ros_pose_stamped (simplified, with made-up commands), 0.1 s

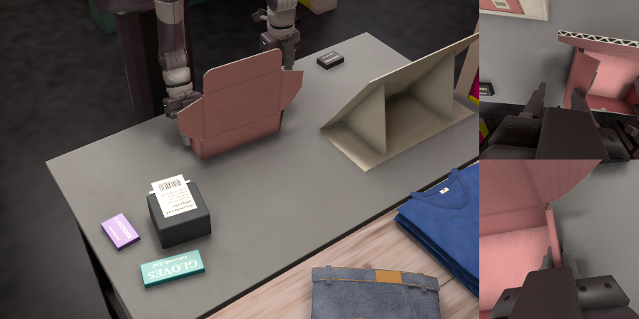R 443 -110 24, 48 -5 -87, 2 -100 7, 16. L 420 168 141, 0 0 -100, 3 -100 0, 51. Base. Camera 1474 -463 1029, -64 31 -71, 45 90 -1
right_pose: {position: {x: 0.4430, y: -0.1096, z: 0.0242}, orientation: {x: 0.968, y: 0.020, z: 0.249, w: 0.030}}
right_gripper: {position: 0.0158}
left_pose: {position: {x: 0.4204, y: 0.1681, z: 0.1411}, orientation: {x: -1.000, y: -0.015, z: 0.002, w: 0.002}}
left_gripper: {position: 0.0506}
base: {forward: 0.0000, left: 0.0000, turn_left: 0.000}

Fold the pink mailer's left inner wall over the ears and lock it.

right_pose: {position: {x: 0.4443, y: -0.1095, z: 0.0193}, orientation: {x: 0.965, y: 0.023, z: 0.260, w: 0.037}}
right_gripper: {position: 0.0133}
left_pose: {position: {x: 0.4219, y: 0.1456, z: 0.1381}, orientation: {x: -1.000, y: -0.014, z: 0.003, w: -0.002}}
left_gripper: {position: 0.0507}
base: {forward: 0.0000, left: 0.0000, turn_left: -0.001}
